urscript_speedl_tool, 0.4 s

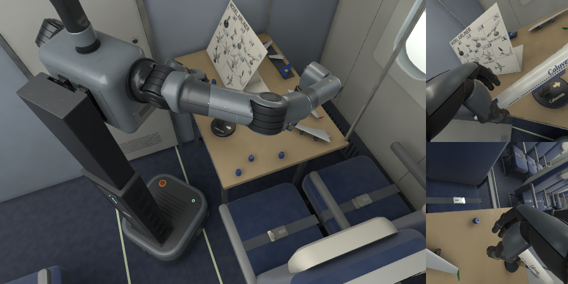R 240 915 683, -7 93 36, -51 27 -82, 30, tips 17 21 124, 25 68 125, 6 67 125, -13 40 67. L -114 899 842, -3 100 2, -57 0 -82, 56, tips 17 -10 124, 27 -82 124, 6 -83 124, -13 -40 67. Base. Camera 1939, -5 84 55, 100 6 0

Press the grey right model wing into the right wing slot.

speedl(in_tool([0.185, -0.079, 0.129, 0.75, 0.21, -0.22]), a=5) # right
rq_move(217) # right
set_thumb([0.000, 0.003, 0.000]) # right
set_index([-0.001, -0.004, -0.001]) # right
set_middle([0.000, 0.003, 0.000]) # right
set_ring([0.000, -0.002, -0.002]) # right
speedl(in_tool([0.000, 0.000, 0.000, 0.00, 0.00, 0.00]), a=5) # left
rq_move(106) # left
set_thumb([0.000, 0.000, 0.000]) # left
set_index([0.000, 0.000, 0.000]) # left
set_middle([0.000, 0.000, 0.000]) # left
set_ring([0.000, 0.000, 0.000]) # left
set_base([0.000, 0.000, 0.000])
